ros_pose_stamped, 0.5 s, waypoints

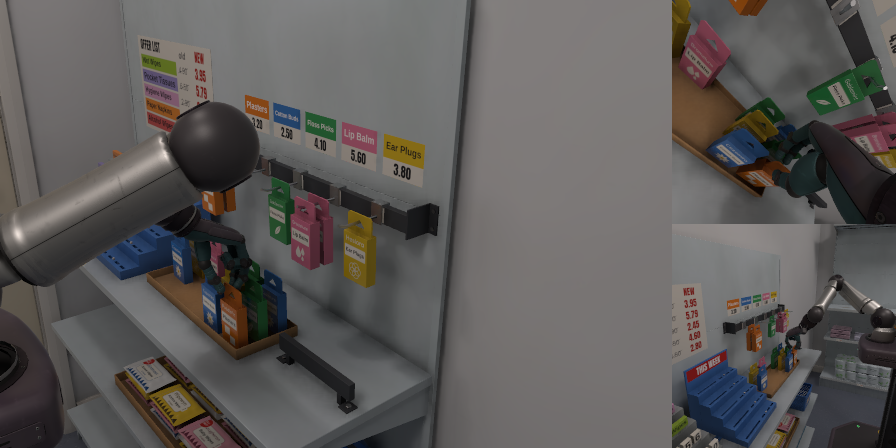R 494 129 120, 3 -25 -97, 100 1 3, 14, tips 15 32 124, 23 61 125, 6 61 126, -9 40 66, -21 39 59. Base. Camera -1 -759 642, 60 71 -37, 77 -64 1
pose: {position: {x: 0.4942, y: 0.1291, z: 0.1203}, orientation: {x: 0.700, y: 0.702, z: -0.079, w: 0.103}}
gripper: {position: 0.0137}
thumb: {thumb_x: 0.0150, thumb_y: 0.0323, thumb_z: 0.1245}
index: {index_x: 0.0234, index_y: 0.0611, index_z: 0.1255}
middle: {middle_x: 0.0060, middle_y: 0.0609, middle_z: 0.1259}
ring: {ring_x: -0.0095, ring_y: 0.0401, ring_z: 0.0657}
little: {little_x: -0.0213, little_y: 0.0391, little_z: 0.0593}
base: {forward: 0.0000, left: 0.0000, turn_left: 0.000}

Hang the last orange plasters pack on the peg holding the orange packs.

pose: {position: {x: 0.4941, y: 0.1289, z: 0.1199}, orientation: {x: 0.700, y: 0.702, z: -0.079, w: 0.103}}
gripper: {position: 0.0000}
thumb: {thumb_x: 0.0151, thumb_y: 0.0411, thumb_z: 0.1246}
index: {index_x: 0.0235, index_y: 0.0511, index_z: 0.1257}
middle: {middle_x: 0.0060, middle_y: 0.0510, middle_z: 0.1252}
ring: {ring_x: -0.0095, ring_y: 0.0400, ring_z: 0.0657}
little: {little_x: -0.0211, little_y: 0.0391, little_z: 0.0593}
